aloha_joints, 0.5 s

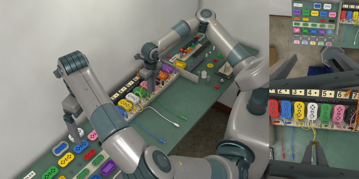R joints 111 37 -108 106 -74 79 -99, 577 -172 164, -2 4 -100, -28 -96 -3, 11. L joints 154 42 -127 78 -49 110 -151, 523 379 522, 0 0 -100, 0 -100 0, 128. Torso joints 616. Base. Camera 68 801 1264, 38 -60 -70, -88 -48 -7
[2.689, 0.726, -2.217, 1.365, -0.857, 1.923, -2.644, 1.00, 1.933, 0.646, -1.880, 1.856, -1.287, 1.384, -1.722, 0.09, 0.616, 0.000, 0.000, 0.000]

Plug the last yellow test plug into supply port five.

[2.689, 0.726, -2.217, 1.365, -0.857, 1.923, -2.644, 1.00, 1.962, 0.686, -1.932, 1.771, -1.612, 1.298, -1.813, 0.00, 0.616, 0.000, 0.000, 0.000]
